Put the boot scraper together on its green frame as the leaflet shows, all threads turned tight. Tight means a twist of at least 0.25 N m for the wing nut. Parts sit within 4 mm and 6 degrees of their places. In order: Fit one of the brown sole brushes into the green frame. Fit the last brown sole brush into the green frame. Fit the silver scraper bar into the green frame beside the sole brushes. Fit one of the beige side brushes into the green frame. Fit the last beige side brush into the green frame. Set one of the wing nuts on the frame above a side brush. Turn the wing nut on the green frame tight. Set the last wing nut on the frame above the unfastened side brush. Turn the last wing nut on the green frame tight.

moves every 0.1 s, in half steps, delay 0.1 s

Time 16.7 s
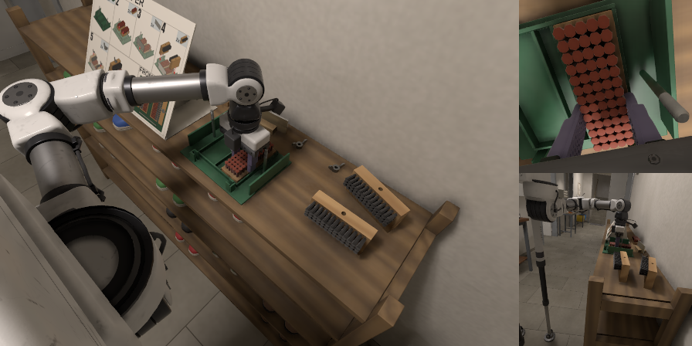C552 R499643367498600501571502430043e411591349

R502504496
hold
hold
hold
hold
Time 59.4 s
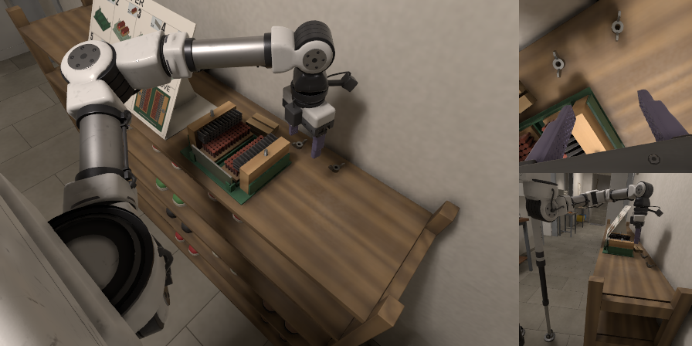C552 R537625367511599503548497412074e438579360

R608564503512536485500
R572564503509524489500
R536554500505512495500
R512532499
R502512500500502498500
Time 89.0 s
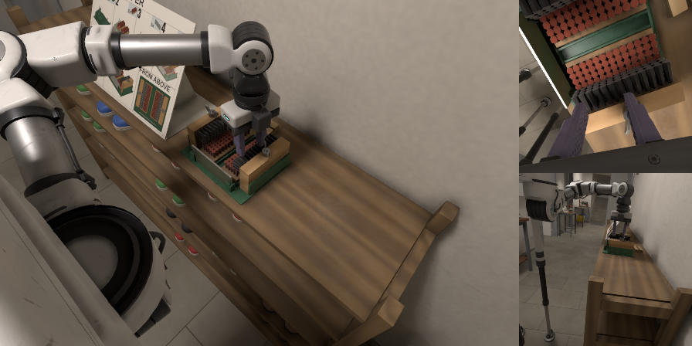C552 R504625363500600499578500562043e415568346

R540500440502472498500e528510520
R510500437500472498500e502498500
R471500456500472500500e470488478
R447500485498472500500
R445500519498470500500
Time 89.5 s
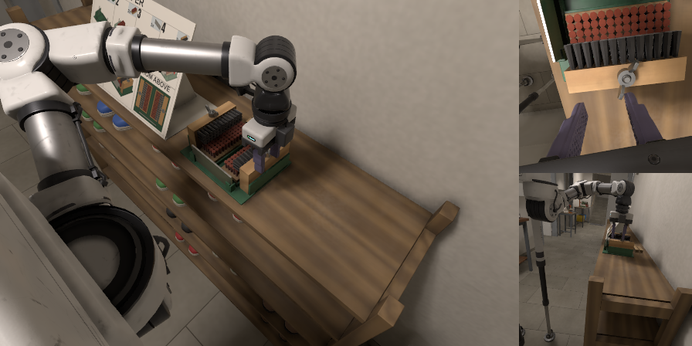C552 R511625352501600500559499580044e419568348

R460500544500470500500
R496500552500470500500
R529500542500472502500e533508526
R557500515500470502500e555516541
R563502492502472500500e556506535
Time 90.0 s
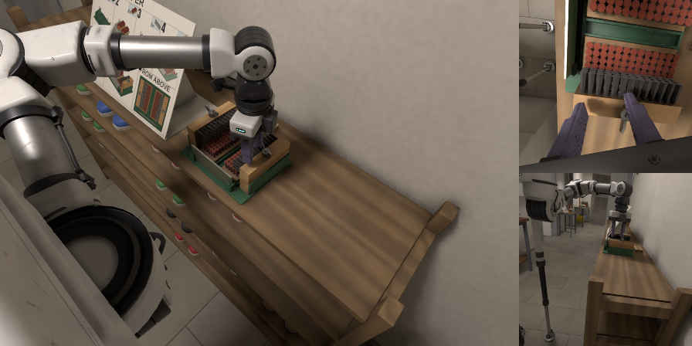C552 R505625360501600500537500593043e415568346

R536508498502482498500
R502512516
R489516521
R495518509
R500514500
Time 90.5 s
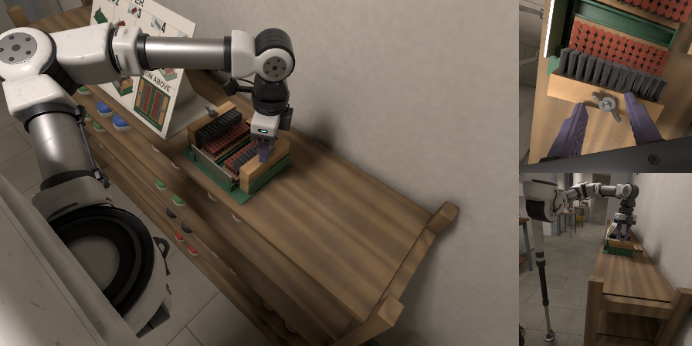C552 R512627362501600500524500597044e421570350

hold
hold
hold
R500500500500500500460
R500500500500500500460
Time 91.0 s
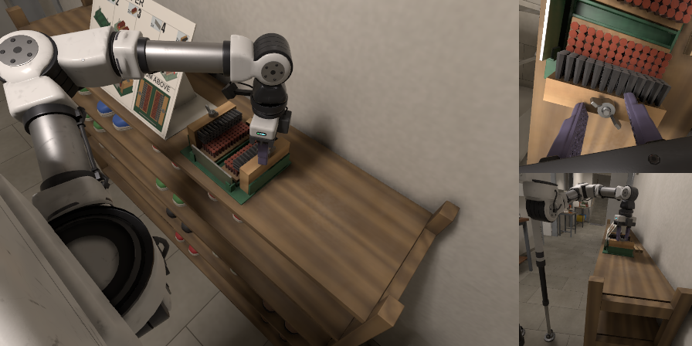C552 R511629362501600500524499597044e421571351

R500500500500500500460
R500500500500500500463
hold
hold
R500500500500508500500
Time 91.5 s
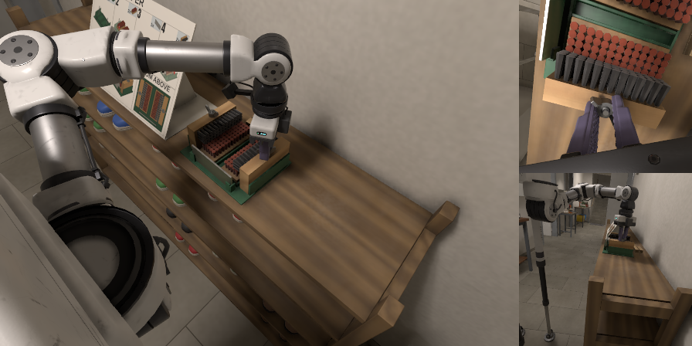C552 R512629362501600500524499597017e421571351

R500500500500540500500
R500500500500576500500
R500500500500598500500
R500500500500600500500
R500500498500588500500
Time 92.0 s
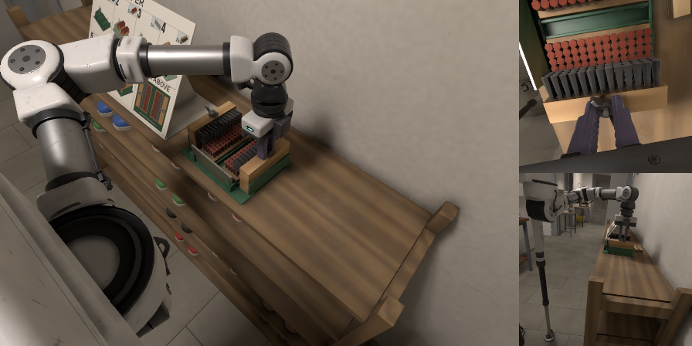C552 R512629362501600500570500571017e421576352

R500500498500572500500
R500500498500556500500
R498500498500546500500
R498500500502528500500
hold
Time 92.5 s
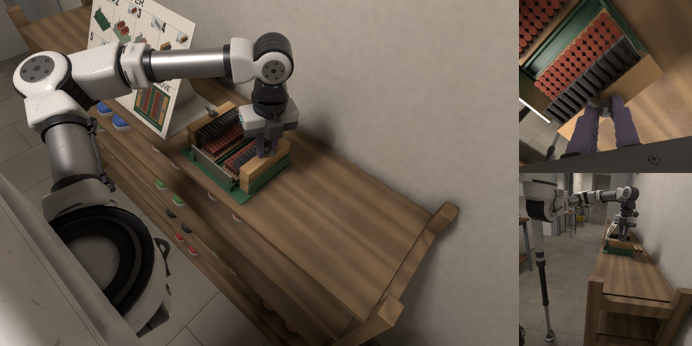C552 R512629362500600499597500526018e422581354

R498500500500506500500
R498500500500504500500
hold
R498500500500502500523
hold
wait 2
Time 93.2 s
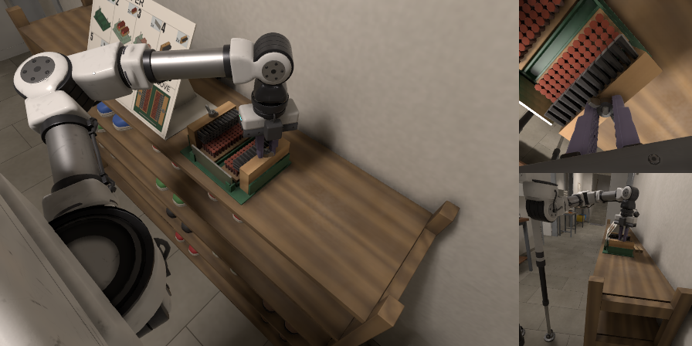C552 R512629362500600500597500524018e422582354

hold
hold
hold
hold
R500474500500500500540
R498448498500500500540
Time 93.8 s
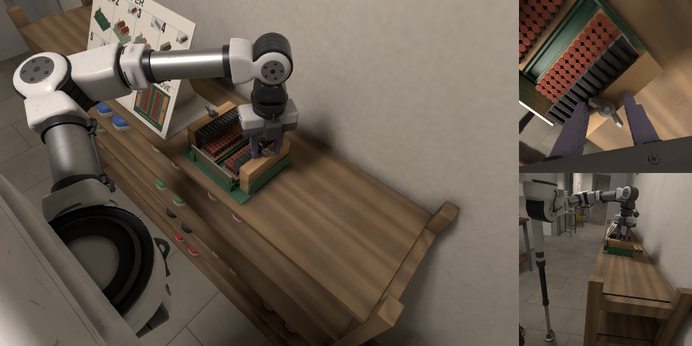C552 R511629362500600500597500523041e421582354

R487420490500500500540
R472408480500500500540
R452414464500500500540
R437434452500500500534
R441458454e445470453
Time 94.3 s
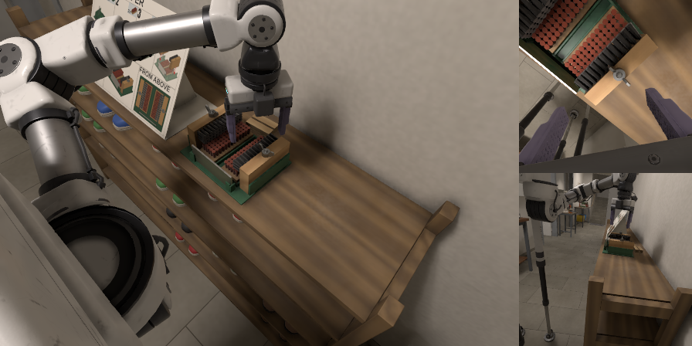C552 R505608357501600500597500523098e418573350

R458474469e455460452
R478488483e476470469
hold
hold
R500502500
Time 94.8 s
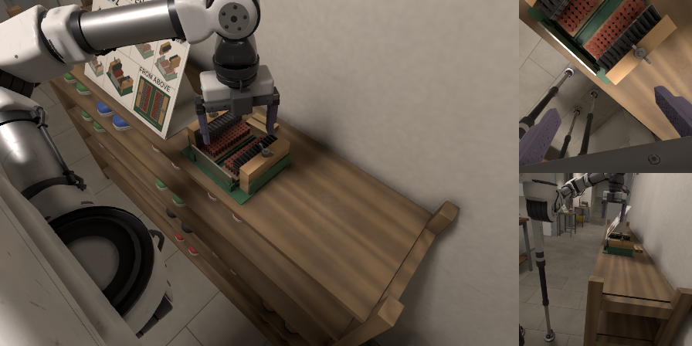C552 R497604351500600500597500523110e409567341

hold
hold
hold
hold
hold
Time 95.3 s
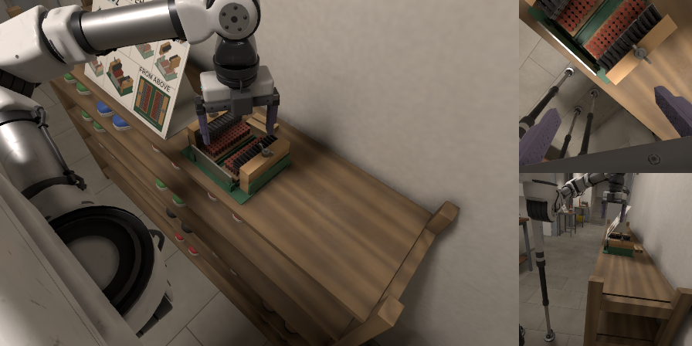C552 R497604351500600500597500523110e409567341

hold
hold
hold
hold
hold
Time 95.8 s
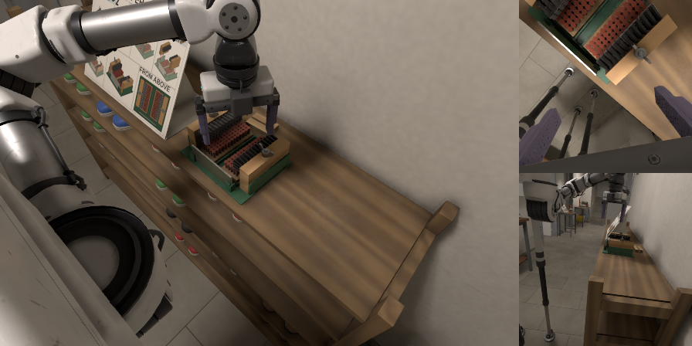C552 R497604351500600500597500523110e409567341

done
